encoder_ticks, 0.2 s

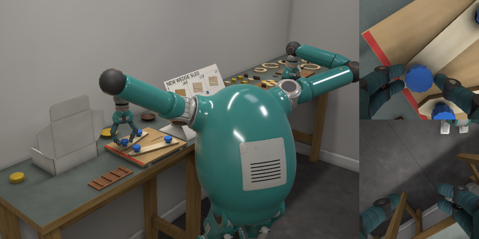R joints 137 119 -100 127 111 -99 -54, 318 -398 168, 0 0 -100, 0 100 0, 49, tips 0 -34 146, 12 32 147, -12 32 147. L joints 71 136 -70 136 -71 63 -71, 256 444 62, 0 0 -100, 1 -100 0, 38, tips 0 28 145, 12 -27 147, -12 -27 146. Torso joints 437. Base. Camera -1369 654 865, 88 -25 -40, -28 -96 0
3604,3397,911,3496,3308,927,1436,49,0,-34,146,12,32,147,-12,32,147,2860,3591,1253,3598,1243,2765,1244,38,0,28,145,12,-27,147,-12,-27,146,437,0,0,2048

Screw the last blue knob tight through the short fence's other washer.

3602,3396,910,3496,3307,929,1436,49,0,-33,146,12,33,147,-12,33,147,2833,3593,1272,3597,1250,2750,1563,30,0,24,145,12,-22,147,-12,-23,146,438,0,0,2048
